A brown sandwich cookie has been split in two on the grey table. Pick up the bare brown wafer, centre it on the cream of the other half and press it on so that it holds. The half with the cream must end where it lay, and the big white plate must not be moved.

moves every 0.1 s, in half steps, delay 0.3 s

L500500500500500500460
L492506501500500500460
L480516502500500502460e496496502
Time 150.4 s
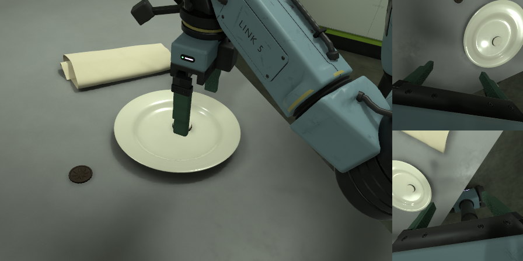C541 R531585468499600500538500593110e576549525 L507587364501600500538500592110e555562315

L464528505502500504469e492494505
L449536508502500506500e485504513
L439548511502500506500
L429556513502500506500
L425560512502500506500
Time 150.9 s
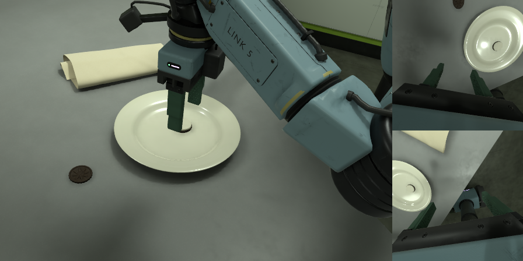C541 R531584468499600500538500593110e576549525 L500593365499600501538500592062e552563317

L425558512502500506500
L425558512502500506500
L423558514502500506500
L423558512501500508500
L425560512503500508500
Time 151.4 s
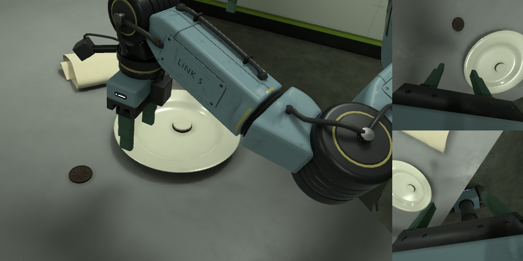C541 R531585468499600500538500593110e576549525 L480608368494600503538500592062e544572328

L429560513503500508500
L433562511501500508500
L449558508
L467552506502500506500
L482542505502500506500
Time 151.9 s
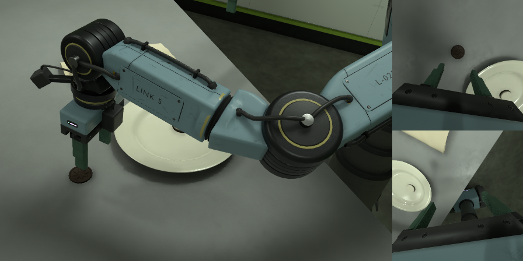C541 R531585468499600500538500593110e576549525 L459625372488599505538499592062e536578343

L492530501502500506500
L496516500
hold
hold
L500502502
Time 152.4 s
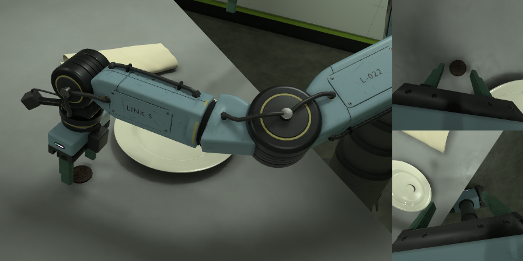C541 R531585468499600500538500593110e576549525 L454635373484599507538500592062e535581348

L500506502
L500512504
L500512504
L502510502
L502510500
L500508500
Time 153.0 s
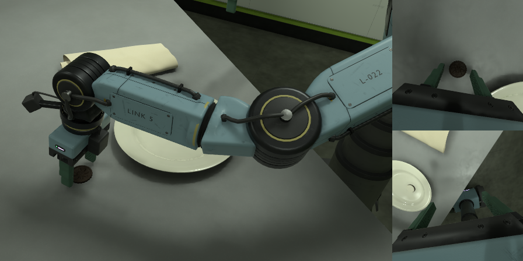C541 R531585468499600500538500593110e576549525 L454636374484598507538500592062e535582348

hold
hold
L498502500500500500474
hold
hold
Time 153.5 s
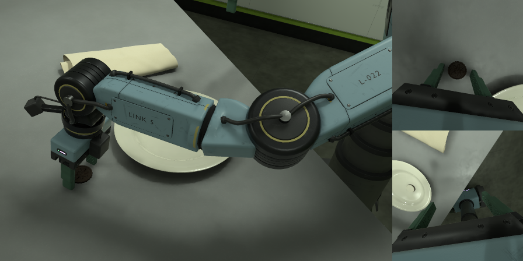C541 R531585468499600500538500593110e576549525 L454638374484598507538500592062e535582349

hold
hold
L500502500500500500492
L500494500
L500478500
L508460507
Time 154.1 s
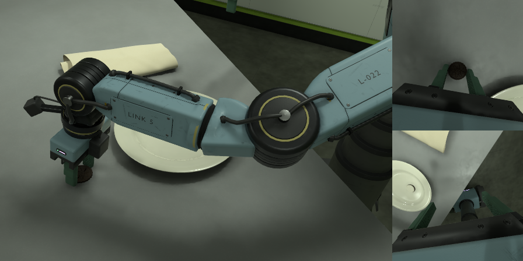C541 R531585468499600500538500593110e576549525 L454638374484598507538500592043e535582349

L519446515
L536450529
L555468546
L568486557
L574496562
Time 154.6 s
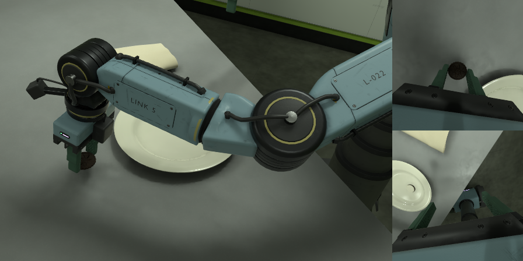C541 R531585468500600500538500593110e576549525 L459628377484598506538500592043e536580344

L576500562
L576502562
L574502562502500500500
L576502562
L574502560
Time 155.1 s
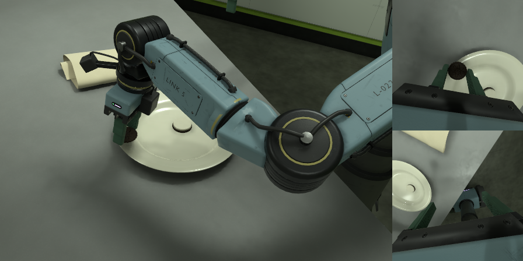C541 R531585468500600500538500593110e576549525 L479626393484598506538501592043e541584339

L570504559
L560508553
L549514542
L534518527
L515518513
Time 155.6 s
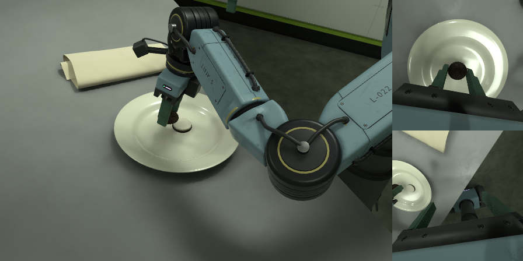C541 R531585468500600500538500593110e576549525 L498626409483598506538501592043e543590342

L504514504
L500508500
hold
hold
L500500500
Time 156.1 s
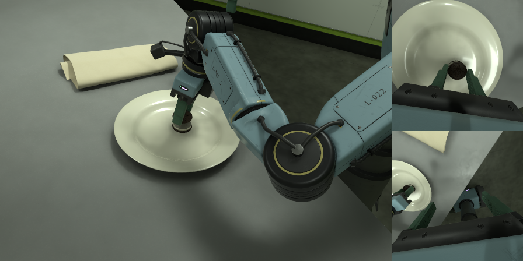C541 R531585468499600500538500593110e576549525 L503630412484598507538500592043e544593343

L500504498
L502508496
L502510494
L500510496
L500512498
L500512500
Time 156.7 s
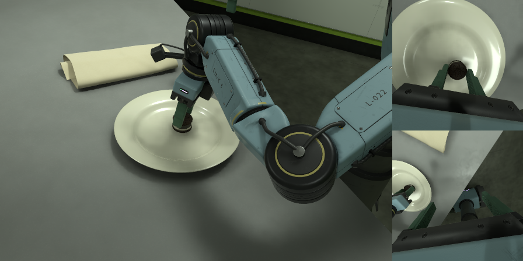C541 R531585468499600500538500593110e576549525 L503632412484598507538500592043e544593343

L500512500
L500512500
L502516500
L502520500
L500524500
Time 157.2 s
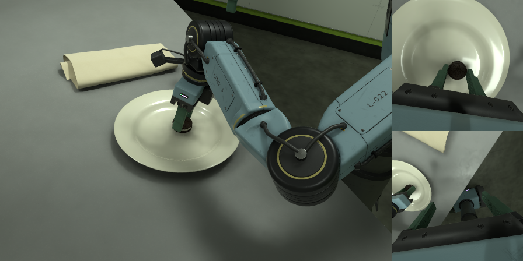C541 R531585468499600500538500593110e576549525 L503634411483598507538500592043e545594342

L500502500
hold
L500502500
hold
hold
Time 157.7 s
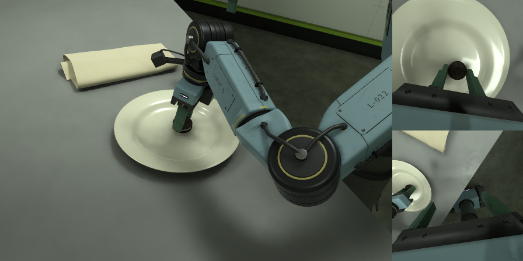C541 R531585468500600500538500593110e576549525 L503634412484598507538500592043e545594342

hold
L500498500
L500494500
hold
hold
hold
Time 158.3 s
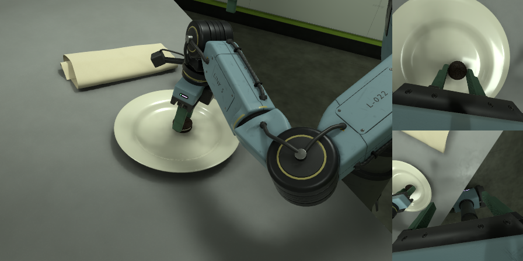C541 R531585468499600500538500593110e576549525 L503633411484598507538500592043e545593342

L500502500
L500504500
hold
L500502500
hold
hold
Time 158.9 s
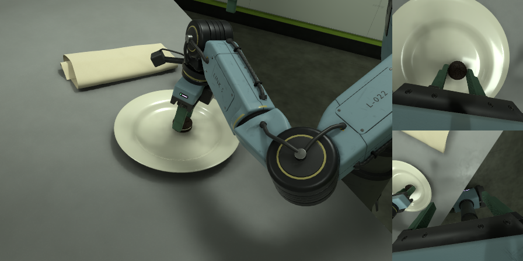C541 R531585468499600500538500593110e576549525 L503634411484598507538500592043e545594342

L500500500500500500515
hold
hold
hold
L500498500
L500488500
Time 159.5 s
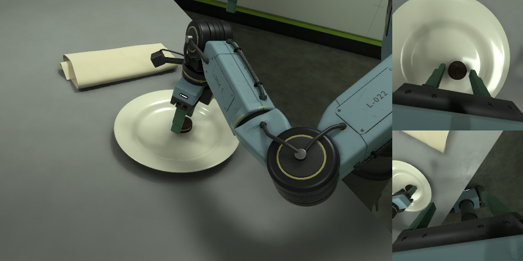C541 R531585468499600500538500593110e576549525 L503634411484598507538500592058e545594342

L500472500
L500450500
L500432500
L500424500e478468504
L500430500e476458498
L500458500e484468497
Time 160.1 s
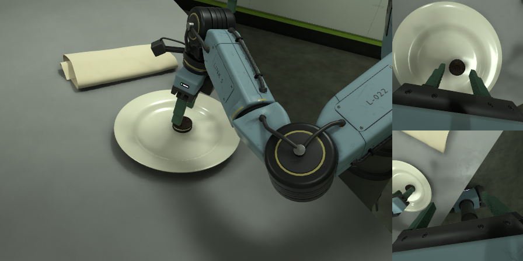C541 R531585468499600500538500593110e576549525 L503623411483598507538500592058e542590343

L500486500
hold
hold
hold
hold
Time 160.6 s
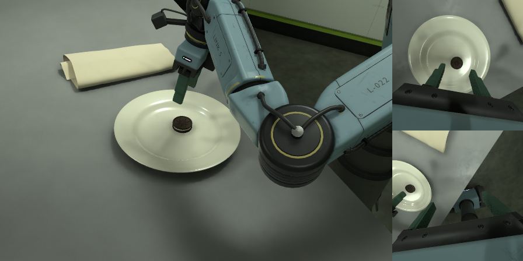C541 R531585468499600500538500593110e576549525 L503614411484598506538500592058e539584343

hold
hold
hold
hold
hold
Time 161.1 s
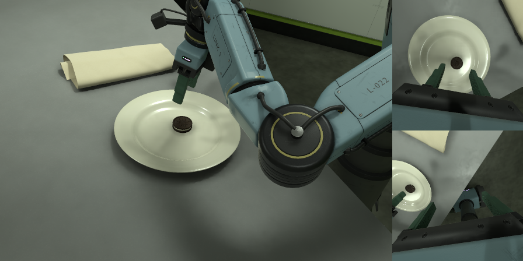C541 R531585468499600500538500593110e576549525 L503614411484598506538500592058e539584343

hold
hold
hold
hold
hold
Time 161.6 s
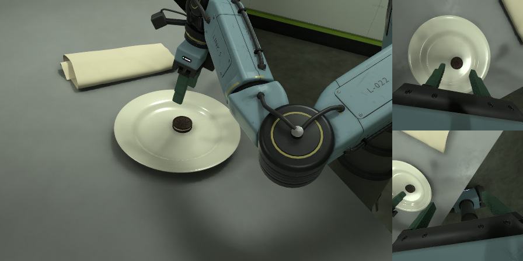C541 R531585468499600500538500593110e576549525 L503614411484598506538500592058e539584343

done
